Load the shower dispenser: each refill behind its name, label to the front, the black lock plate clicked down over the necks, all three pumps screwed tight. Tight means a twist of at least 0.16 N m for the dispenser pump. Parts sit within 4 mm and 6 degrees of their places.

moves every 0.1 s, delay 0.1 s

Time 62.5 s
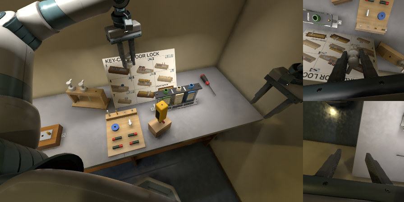C551 R616613330500600500474500597068e658551255 L479592379500600500416500445033e403543354

L569500500500496500500
L569500500e564496517
L569500500501497499500e563495513
L568499500501497499500
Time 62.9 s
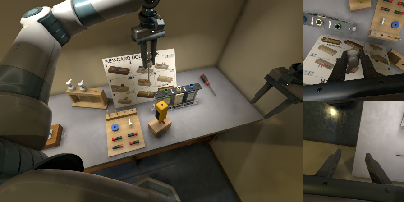C551 R615613330500600500474500597068e658551255 L502593380499600499419499442033e425542360

L568499501501496499500
L568499501501496499500
L568500501501496499500
L567500501501497499500
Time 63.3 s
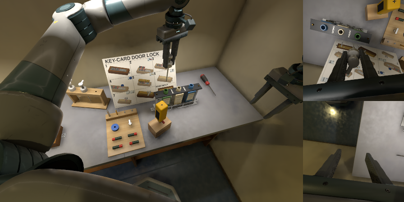C551 R615613329500600500474500597068e658551255 L526593380499600499422499438033e447541362

L567500501501497499500
L564502501501497499500e568495488
L553509501501497499500e558500488
L538515500
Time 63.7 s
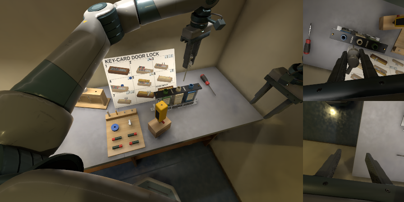C551 R615613329500600500474500597068e657551255 L549594381499600499424499435033e470540359

L520514500
hold
L500502500
hold
